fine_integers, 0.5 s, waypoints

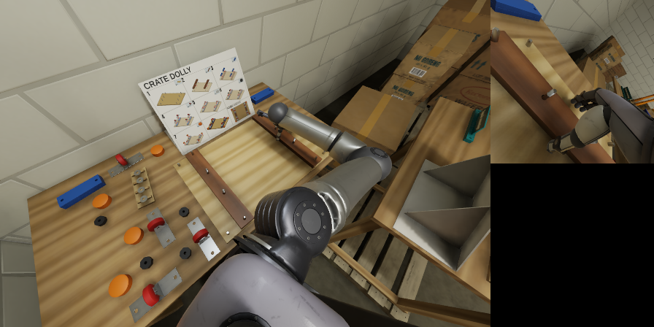R 246 -576 44, 0 0 -100, -24 -97 0, 74, tips 12 -4 104, 17 82 105, 3 82 105, -10 83 102. Base. Head -54 57. Camera 90 -60 594, 32 -44 -84, -81 -58 0
24574,-57588,4378,31188,-3736,20,7361,1216,-388,10434,1716,8222,10513,348,8242,10539,-1018,8334,10239,0,0,0,-9484,9994

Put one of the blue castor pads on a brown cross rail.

24572,-57548,8810,31188,-3743,-3,7385,1222,-436,10428,1710,8243,10508,354,8263,10538,-1011,8330,10243,-11,-1,0,-9464,9990
